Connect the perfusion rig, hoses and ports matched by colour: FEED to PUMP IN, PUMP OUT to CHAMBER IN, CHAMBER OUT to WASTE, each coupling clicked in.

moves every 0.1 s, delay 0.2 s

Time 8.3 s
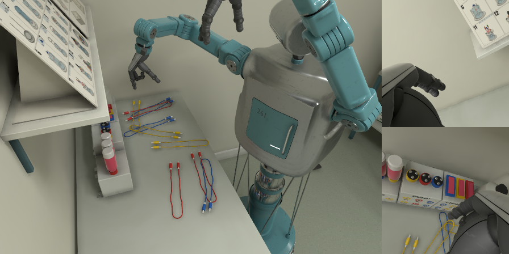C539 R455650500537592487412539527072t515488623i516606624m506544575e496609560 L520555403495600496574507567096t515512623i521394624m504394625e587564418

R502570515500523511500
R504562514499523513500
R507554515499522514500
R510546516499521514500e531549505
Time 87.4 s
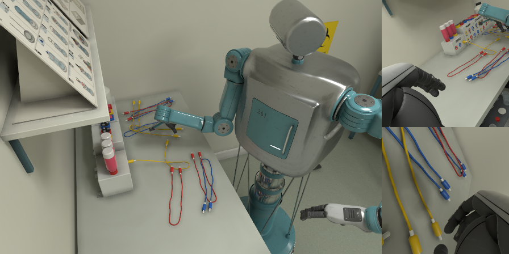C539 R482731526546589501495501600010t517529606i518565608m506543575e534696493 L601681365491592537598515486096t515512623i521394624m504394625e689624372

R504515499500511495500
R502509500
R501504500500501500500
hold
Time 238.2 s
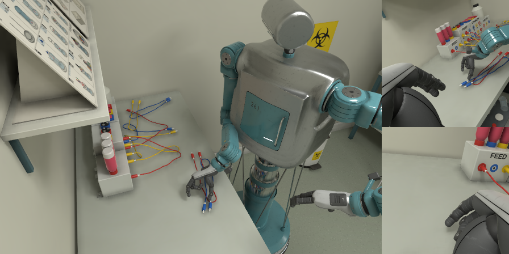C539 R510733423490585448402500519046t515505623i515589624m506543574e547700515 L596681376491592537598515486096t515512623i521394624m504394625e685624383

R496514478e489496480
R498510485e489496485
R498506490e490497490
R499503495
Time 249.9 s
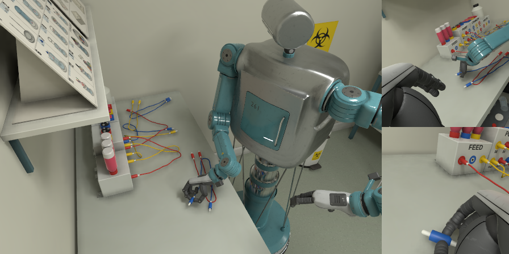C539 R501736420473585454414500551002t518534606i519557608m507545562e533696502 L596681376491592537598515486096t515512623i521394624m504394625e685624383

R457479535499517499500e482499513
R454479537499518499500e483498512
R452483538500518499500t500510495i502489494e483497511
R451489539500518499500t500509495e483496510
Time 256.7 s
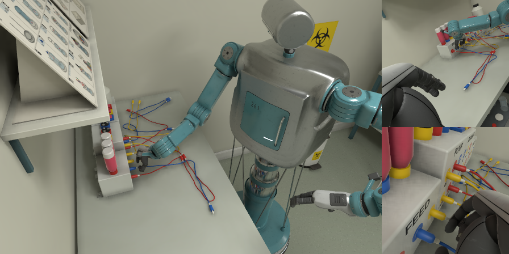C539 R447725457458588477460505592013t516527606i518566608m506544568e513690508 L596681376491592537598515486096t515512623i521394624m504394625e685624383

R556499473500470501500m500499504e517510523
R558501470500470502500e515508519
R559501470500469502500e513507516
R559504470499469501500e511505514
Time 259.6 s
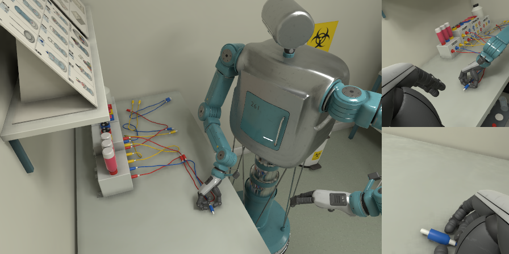C539 R522744414516585449404500471011t517529606i518565607m507543574e524697518 L596681376491592537598515486096t515512623i521394624m504394625e685624383

R502502499500498500500t500504501i500496501
hold
Rt500504500i501495500
Ri501495500
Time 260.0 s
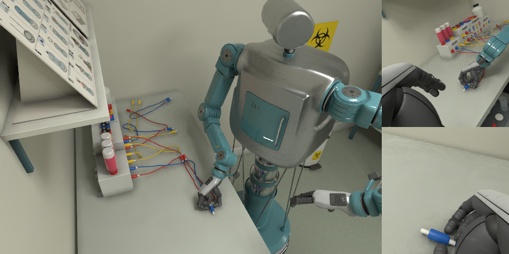C539 R523744414516585449405500469007t518531606i518563608m507543574e524697517 L596681376491592537598515486096t515512623i521394624m504394625e685624383

Rt500502500i501495500
Rt500497500i499500500
R500501500t500503498i500496498m500500499
R500496500t500508496i501492495m500500497
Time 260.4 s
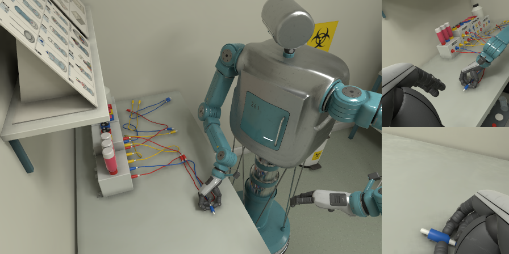C539 R523744414516585449405500469004t518532606i519559608m507543574e524697517 L596681376491592537598515486096t515512623i521394624m504394625e685624383

R500490501t501512495i502489494m500500497
R499483501t500507497i501493497m500500497e494498500
R500481500t500504499i501496499m500500497e493497499
R500487499m500500497
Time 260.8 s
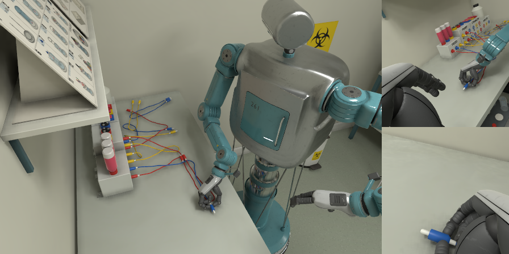C539 R523741414517585450405500469001t518534605i519557607m507543571e524696518 L596681376491592537598515486096t515512623i521394624m504394625e685624383

Ri501495498m500500497
Rm500500497
hold
Rm500500497
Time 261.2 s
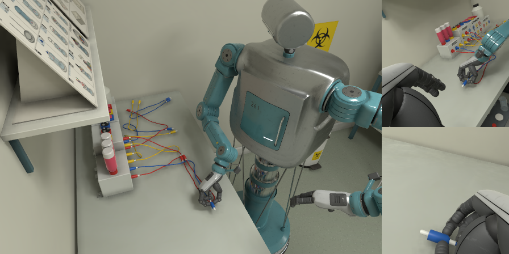C539 R523737414517585449405500469002t517534606i519558608m507543566e522696517 L596681376491592537598515486096t515512623i521394624m504394625e685624383

R497497503500502500500t501507496i501493496m500501498
R493492509500504500500t501508496i501492496m500501498
R485484517500508499500t501509496i502491496
R477475526501514497500m500501499
R470467533501518496500i502491495e493498518
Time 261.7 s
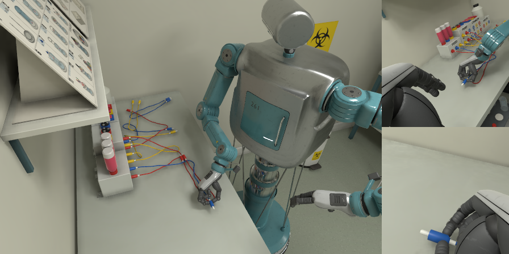C539 R521735415515585449404500472002t518534606i518557608m507544564e522696519 L596681376491592537598515486096t515512623i521394624m504394625e685624383

R467464538501519496500t501511495i501489494e491496519
R465466540500520497500t502513493i502487492e492496519
R465471542500521497500t502515492i503486491e494495520
R464480545500521496500t502517490i503484490e495494524
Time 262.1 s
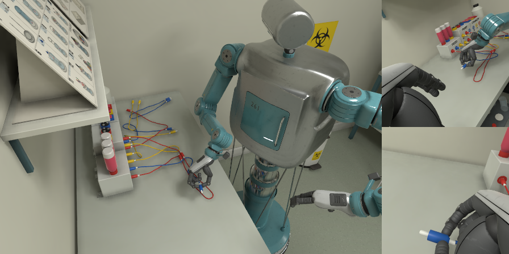C539 R508721430506584447400506498002t517534606i518557608m507545563e518694528 L596681376491592537598515486096t515512623i521394624m504394625e685624383

R462489548500521496500t503518489i504483489e495493529
R461496550500521496500t503519489i504482488e496492532
R461499551499520497500e497490533
R461500551499520497500e498488534
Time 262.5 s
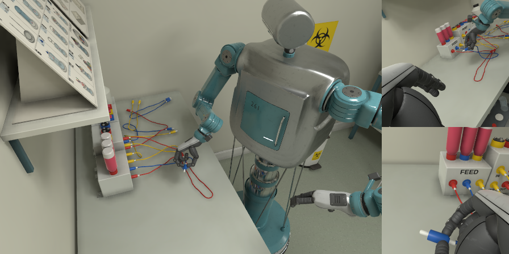C539 R492714449495584446404511527002t518534606i519557608m507545563e516691540 L596681376491592537598515486096t515512623i521394624m504394625e685624383

R461501551499521497500t502516491i503485490m500500499e499487531
R461500550498521497500t502513493i503487492e500486529
R461500550498521497500t501511494i502489493e500487526
R459500548498520498500t501509496i502491495e499488522
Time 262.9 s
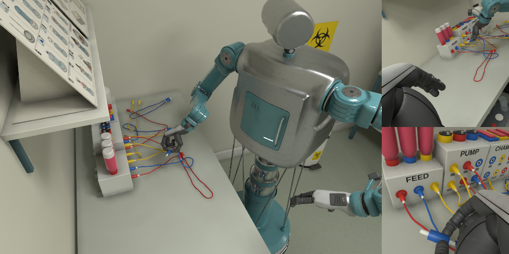C539 R475714470483583447417517553002t518534606i519557608m507545562e515686554 L596681376491592537598515486096t515512623i521394624m504394625e685624383

R456499546498520498500t501510495e498489516
R454499544498520498500t501509496e496491509
R452498542497521498500t501511494i501489493e494493504
R453501538497521498500t502513493i502487492m500500501e491497497
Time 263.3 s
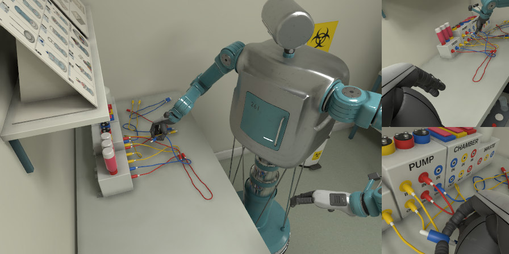C539 R456713490472582451437522574002t518534606i519557608m507545562e515681561 L596681376491592537598515486096t515512623i521394624m504394625e685624383

R455503531497520499500t502515492i503486491e489500490
R461508521498518499500t502517491i504484490e488503483
R469512509498515499500t502518489i504483488
R478514501499510500500t502519489i504482488
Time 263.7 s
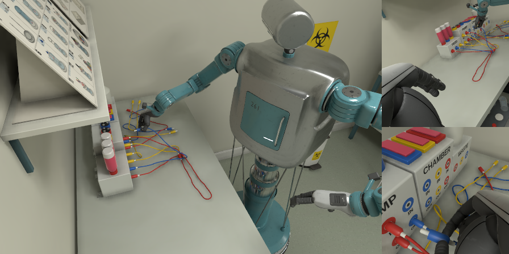C539 R436714505461581457461528588002t518534606i519557608m507545563e510681558 L596681376491592537598515486096t515512623i521394624m504394625e685624383

R486512497500505500500
R492507497500502500500t502518490i504483489
Rt502514493i503487492m500500499
Rt501509495i502491494m500500498
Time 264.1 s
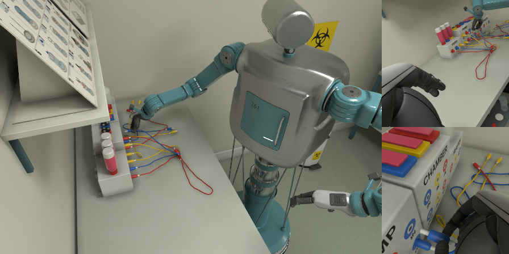C539 R428719506457581461473530591002t518534606i518557608m507545563e508682552 L596681376491592537598515486096t515512623i521394624m504394625e685624383

Ri502491495m500500499
hold
R500501500m500500501
R497501499501499498500
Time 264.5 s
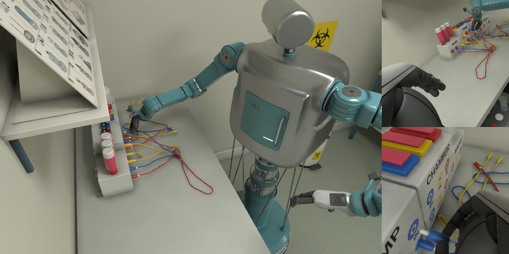C539 R427719506456581461473530592002t518534606i519557608m507545562e508682551 L596681376491592537598515486096t515512623i521394624m504394625e685624383

R495500499501498496500
R495499499501498497500
R497500499
hold
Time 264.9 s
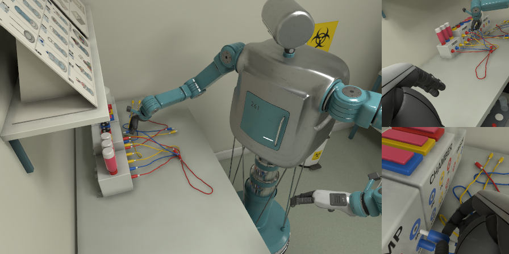C539 R426720505460583461473530591002t518534606i519557608m507545562e506681550 L596681376491592537598515486096t515512623i521394624m504394625e685624383

R500500500
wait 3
R499499500500501500500
hold
R498500499500501499500
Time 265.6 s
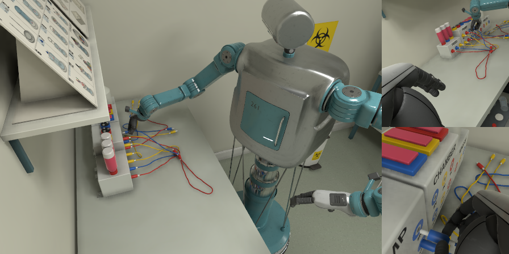C539 R426720505460583461472529591002t518534606i519557608m507545562e505681549 L596681376491592537598515486096t515512623i521394624m504394625e685624383

R496500498
R495499498
R495499498
Rt501510495i501490494
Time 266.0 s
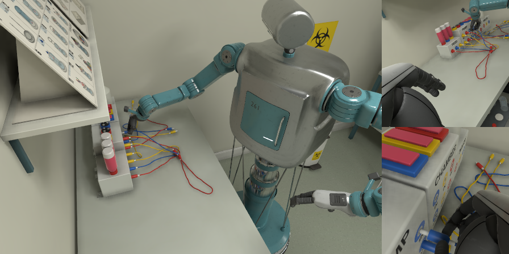C539 R425719505460583462474530592002t518534606i519557608m507545562e504681548 L596681376491592537598515486096t515512623i521394624m504394625e685624383

Rt502512494i502488493
Rt503514493i503487492
Rt503516491i503485490
Rt503517490i504483489
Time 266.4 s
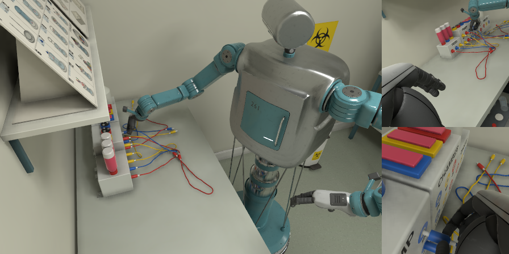C539 R424719505460583462474530592002t517534606i518557608m507545562e504681547 L596681376491592537598515486096t515512623i521394624m504394625e685624383

R496500498500500501500t505525483i506477482
R494500497t505528480i506474479
R492499496499500502500t505529479i507473478
R491498496
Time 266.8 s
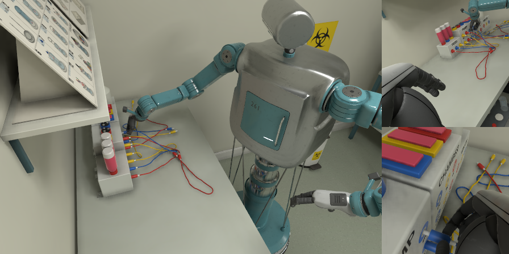C539 R424719504460583462474529592001t517535606i518557608m507545562e504681547 L596681376491592537598515486096t515512623i521394624m504394625e685624383

R490497496i507473477
R488496494
R486496493
R485496493
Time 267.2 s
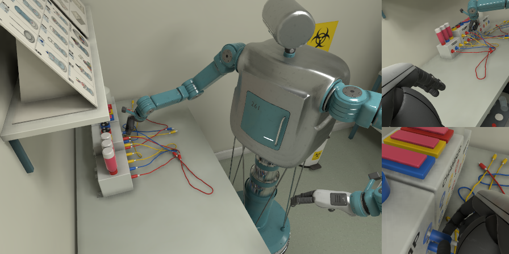C539 R422719504459583462474530592000t515536605i518558608m507545562e503681546 L597681376491592537598515486096t515512623i521394624m504394625e685624383

R488497494
R489497495
R492498496
R496499499
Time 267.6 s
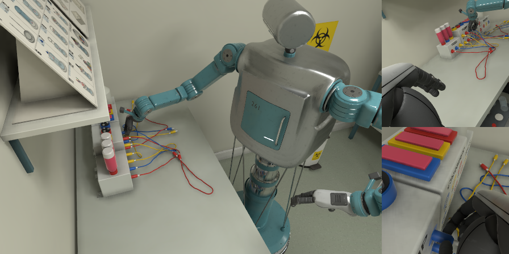C539 R421719503459583462474530592000t513537605i518558608m507545562e502681544 L597681376491592537598515486096t515512623i521394624m504394625e685624383

R499500501
R501501501e500498506
R502501501
R501501501
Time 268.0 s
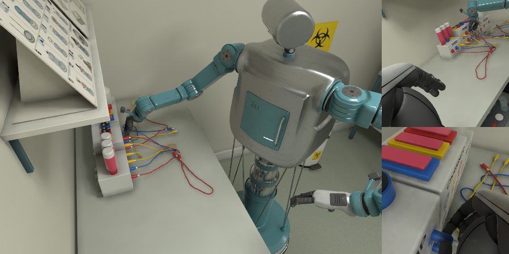C539 R421719503458582461474530592000t515536605i518558608m507545562e503681546 L596681376491592537598515486096t515512623i521394624m504394625e685624383

Rt506524482i506475480
Rt506523484i506476482
Rt506525482i506474480
Rt505521486i505478485
R499500500t501508496i501492496
R498500500t500499500i500501500
Rt500499500
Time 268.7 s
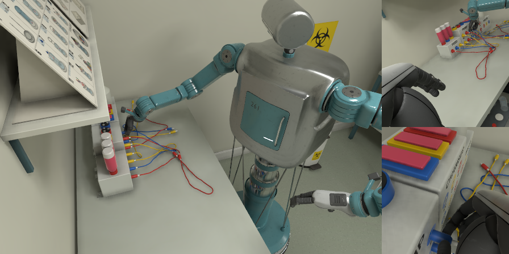C539 R421719503459582461473530592001t515536606i518557609m507545562e503681546 L596681376491592537598515486096t515512623i521394624m504394625e685624383

R500501500t501498500i500502500
R504498502t501498500i500502500
R510493503500499500500t500494500i499506499m500499502
R517486503501494500500t501493500i499507499m500499506
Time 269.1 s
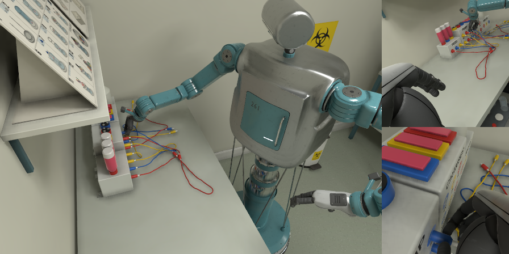C539 R421719504459582461473530592004t515534606i518560609m507545562e503681547 L596681376491592537598515486096t515512623i521394624m504394625e685624383

R524483502502487500500t501496500i499504499
R533487494503478501500m500500506
R542494484504471501500t501501500m500500506
R549500473505466501500e513490528
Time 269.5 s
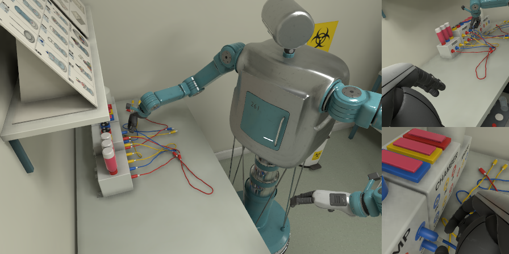C539 R428714505462583459465528589013t516527606i517566608m507544567e505680553 L596681376491592537598515486096t515512623i521394624m504394625e685624383

R553504465505465502500m500500503e510490523
R555507462504465502500e508492517
R555507462503464503500e507494512
R555508462503464503500e504496508
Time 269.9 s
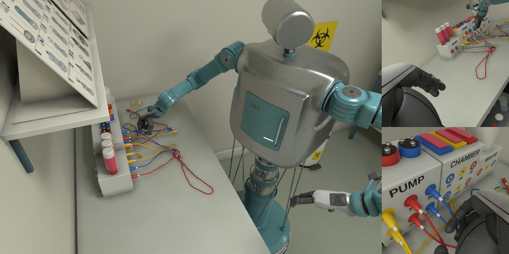C539 R451714492483586451424520562012t517528606i517566608m507544573e512676566 L596681376491592537598515486096t515512623i521394624m504394625e685624383

R555510462503464504500e502498503
R554512462502465504500e501501499
R554514463501465504500e501505495
R554516463500465505500e500508491
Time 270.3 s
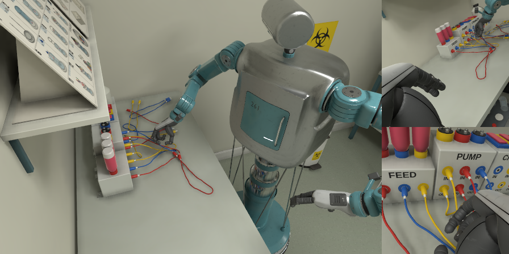C539 R475718477504588452402513517012t517528606i517566608m507544574e513675567 L596681376491592537598515486096t515512623i521394624m504394625e685624383

R553517462500464505500
R551517462499464505500
R548518464499465504500
R539521471499469504500
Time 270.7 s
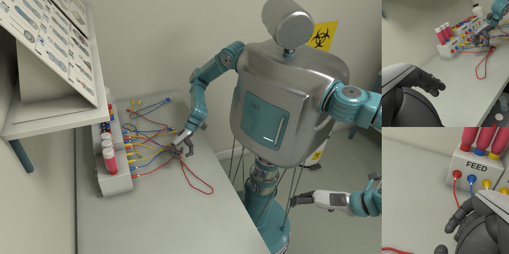C539 R499724462520589460406506467012t517528606i517566608m507544574e513679562 L596681376491592537598515486096t515512623i521394624m504394625e685624383

R528523478498474503500
R515520487498483502500
R506515494499491501500
R501508498
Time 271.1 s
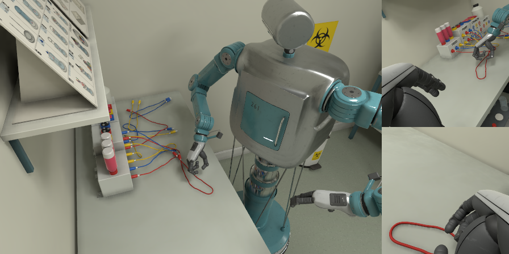C539 R515733451530590469427500431012t517528606i517566608m507544574e511682556 L596681376491592537598515486096t515512623i521394624m504394625e685624383

R500503499
hold
R500500500500500500500
hold
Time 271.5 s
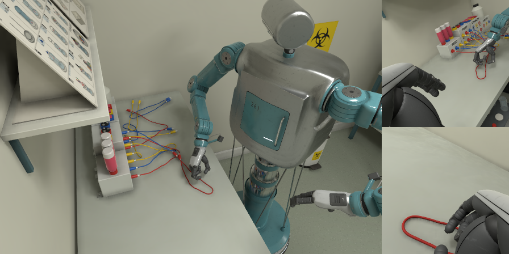C539 R516736450531590470431500428012t517528606i517566608m507544574e511683555 L596681376491592537598515486096t515512623i521394624m504394625e685624383

R501502497t501505500i501495500
R505505491500499500500
R506506489i501495500
R504505493i500495500
R501505498i500495500
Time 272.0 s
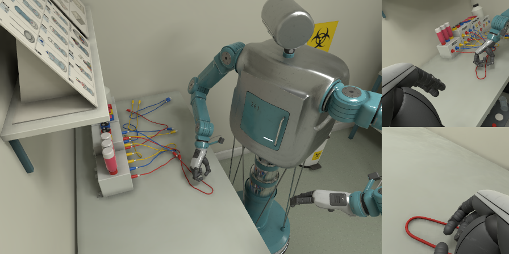C539 R517738448531590470431500427005t518533606i518561608m507544574e512685553 L596681376491592537598515486096t515512623i521394624m504394625e685624383

R500507501t500501500i501495500
R500509501t500503500i501495500
R500511500t500503500i501495500
R500512500t500504500i500496500
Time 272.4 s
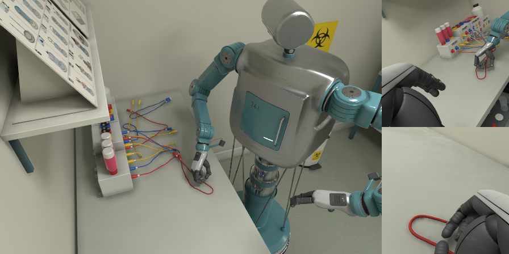C539 R517740447531590470431500427001t518534606i519556608m507544574e513685552 L596681376491592537598515486096t515512623i521394624m504394625e685624383

R500510500t500503500
R501507498t500503500
R504504496t500504500i501496499e500502495
R509504490t500504500
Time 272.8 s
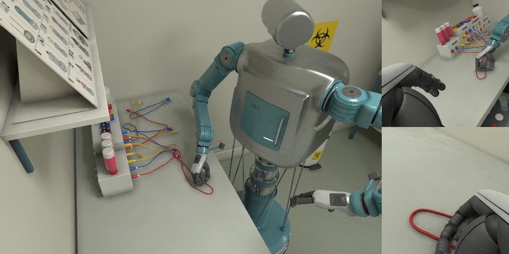C539 R517744447531590470431499427000t518538606i519551607m507544574e514687551 L596681376491592537598515486096t515512623i521394624m504394625e685624383

R514503484t500502500i500501502
R517504479t500503498i500499500
R519504477t500505497i500497499m500500497
R520503476
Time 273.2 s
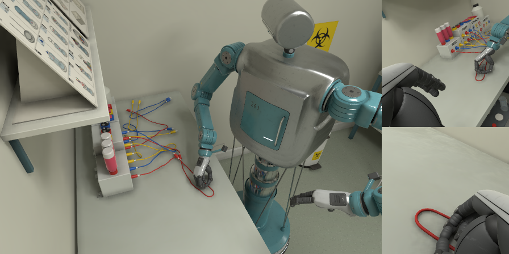C539 R522744441531590470431499427000t518539607i520550607m507544574e517690546 L596681376491592537598515486096t515512623i521394624m504394625e685624383

R520503476m500500497
R520503476m500500497
R520503476m500500497
R520503476m500500497e512508476
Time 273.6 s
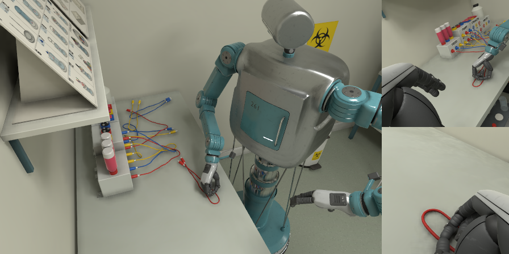C539 R529744431531590470431499427000t518538607i520550606m507544570e523695537 L596681376491592537598515486096t515512623i521394624m504394625e685624383

R519503477m500500497
R516503481m500500497
R512503486
R507503492
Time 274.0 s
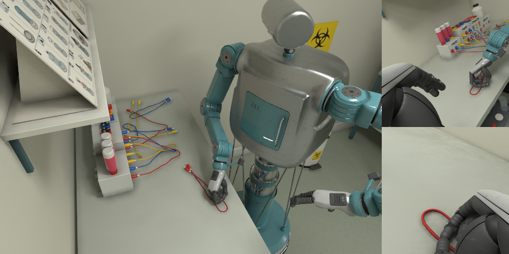C539 R537744422531590470431499427000t518538607i520550606m507544566e527698527 L596681376491592537598515486096t515512623i521394624m504394625e685624383

hold
R502503499
hold
hold
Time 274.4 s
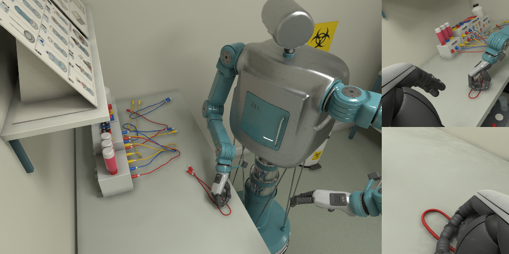C539 R538744420531590470431499427000t518538607i520550606m507544565e529698525 L596681376491592537598515486096t515512623i521394624m504394625e685624383

hold
Rt500504498i500498500
Rt500499499i499504501m500500502
Rt500493501i499512501m499500504
Rt500490501i498516501m500498506
Rt500489502i498515502
Rt499491502i498512503m500499504
Rt499494500i498509503m499501504
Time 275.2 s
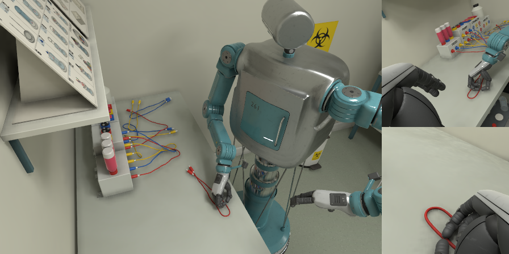C539 R539744420531590470432499427004t518532606i519560605m507543570e529698525 L596681376491592537598515486096t515512623i521394624m504394625e685624383

Ri498508503
hold
Rt499500500
R498502500t500502500i499506504
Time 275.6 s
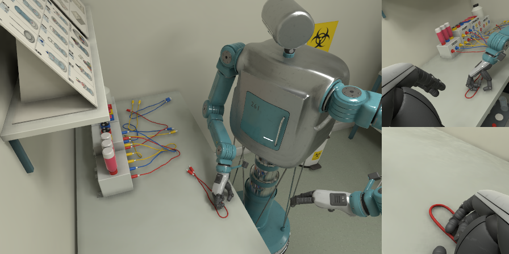C539 R539744420531590470432499427014t518526607i518565606m506543574e529698525 L596681376491592537598515486096t515512623i521394624m504394625e685624383

R498497500t500503500i498506504
R498489500
R499478500i499503503
R500473500i500497500
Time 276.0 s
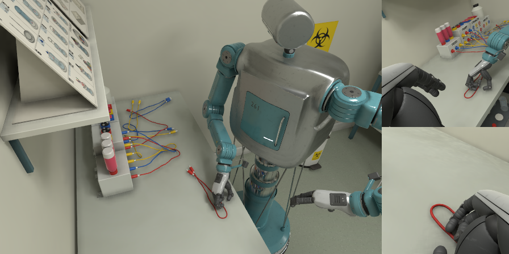C539 R538742420531590470431499427015t517528607i516571610m506543575e529698525 L596681376491592537598515486096t515512623i521394624m504394625e685624383

R500477500i501494498
R500486500
R500493500
hold
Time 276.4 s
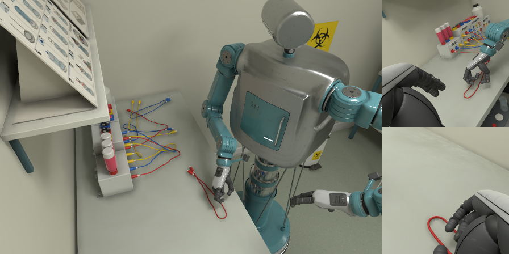C539 R538733420531590470431500427012t517528607i517568609m506543575e528698525 L596681376491592537598515486096t515512623i521394624m504394625e685624383

hold
hold
R493498506503500503500t499494500i499505499e492497501
R485496513506500506500t499489500i499510499
R472492523510500511500t497484506i498515506
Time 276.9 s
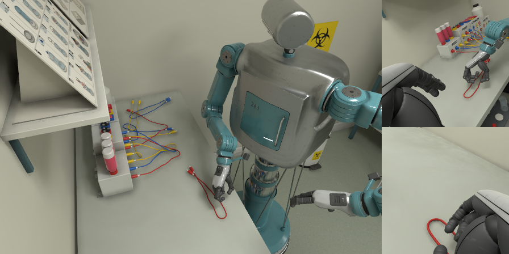C539 R538732420531590470431500427012t517528607i517566608m506543575e526697525 L596681376491592537598515486096t515512623i521394624m504394625e685624383

R462490532515499515500t498484512i498517514
R455488538518499518500t499488514i499513514
R453489540519500520500e472487508
R451492541519500521500e472486509
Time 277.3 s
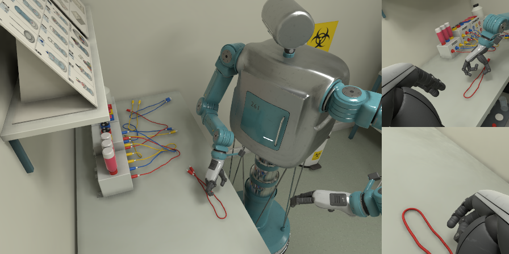C539 R525729432515598486432500427040t515510616i515586619m506543575e518694528 L596681376491592537598515486096t515512623i521394624m504394625e685624383

R451496542520500521500e475485511
R452499541520500520500t500498501
R456502537519500519500t500498501
R465509530517500517500
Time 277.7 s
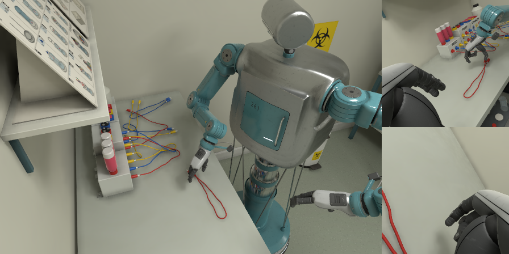C539 R503726450485598513432499427045t515506622i515589623m506543575e507688533 L596681376491592537598515486096t515512623i521394624m504394625e685624383

R475514521514500515500
R486515512509500510500
R494513505504500505500
R499508501
